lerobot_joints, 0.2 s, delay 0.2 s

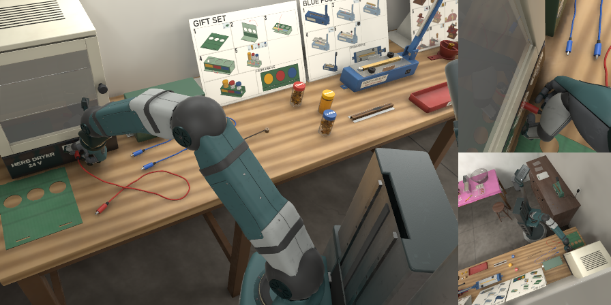R joints 33 39 85 30 136, 642 -368 33, 84 -5 -54, -53 -32 -79, 16, tips 17 25 106, 17 69 107, 7 44 71. Torso joints 460. Base. Camera 208 396 858, 0 -71 -70, -100 -6 6
{"j1.pos": 33.4, "j2.pos": 39.4, "j3.pos": 85.0, "j4.pos": 30.4, "j5.pos": 136.0, "grip.pos": 17, "thumb_x.pos": 17.3, "thumb_y.pos": 25.4, "thumb_z.pos": 106.4, "index_x.pos": 17.3, "index_y.pos": 68.8, "index_z.pos": 107.2, "middle_x.pos": 6.6, "middle_y.pos": 44.5, "middle_z.pos": 71.0, "t1.pos": 459.7, "forward.pos": 0.0, "left.pos": 0.0, "turn_left.pos": 0.0}

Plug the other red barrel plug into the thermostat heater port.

{"j1.pos": 33.7, "j2.pos": 34.9, "j3.pos": 90.7, "j4.pos": 29.2, "j5.pos": 134.0, "grip.pos": 15, "thumb_x.pos": 17.2, "thumb_y.pos": 26.1, "thumb_z.pos": 106.1, "index_x.pos": 17.4, "index_y.pos": 68.4, "index_z.pos": 107.3, "middle_x.pos": 6.6, "middle_y.pos": 43.7, "middle_z.pos": 73.8, "t1.pos": 459.7, "forward.pos": -0.1, "left.pos": 0.0, "turn_left.pos": 0.0}
